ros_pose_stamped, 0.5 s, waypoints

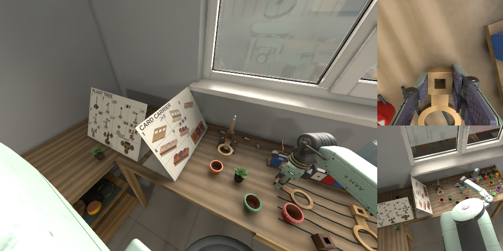R 679 -145 23, 0 0 -100, 97 -26 0, 33. Base. Camera 228 45 574, 65 41 -64, 53 -85 0
pose: {position: {x: 0.6794, y: -0.1446, z: 0.0228}, orientation: {x: -0.794, y: -0.608, z: -0.001, w: 0.002}}
gripper: {position: 0.0333}
base: {forward: 0.0000, left: 0.0000, turn_left: 0.000}

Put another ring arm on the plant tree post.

pose: {position: {x: 0.6995, y: -0.0933, z: 0.1272}, orientation: {x: -0.928, y: -0.373, z: 0.001, w: 0.002}}
gripper: {position: 0.0238}
